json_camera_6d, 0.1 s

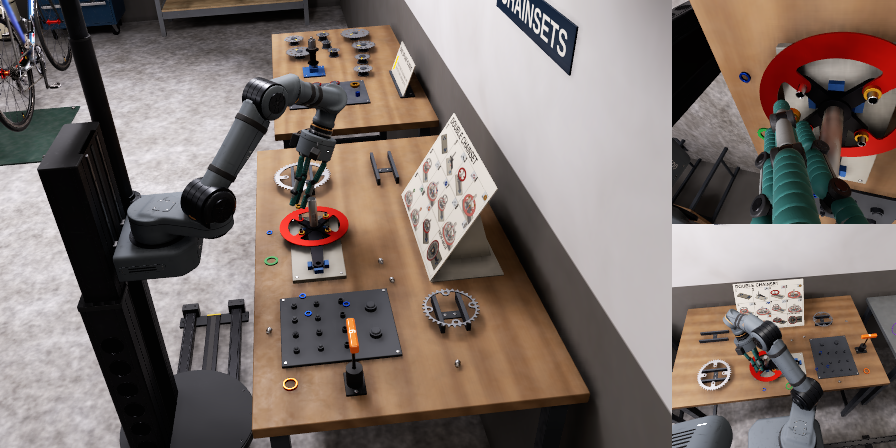R -108 -63 1826, -31 92 25, 69 4 73, 21. Base. Camera 1070, -5 -82 -57
{"arm": {"position": [-0.108, -0.063, 1.826], "rotation": [-0.656, -0.400, 0.640, 0.686, 0.037, 0.726], "gripper": 0.021}, "base": [0.000, 0.000, 0.000]}

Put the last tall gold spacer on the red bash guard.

{"arm": {"position": [-0.107, -0.062, 1.826], "rotation": [-0.652, -0.403, 0.642, 0.690, 0.034, 0.723], "gripper": 0.017}, "base": [0.000, 0.000, 0.000]}
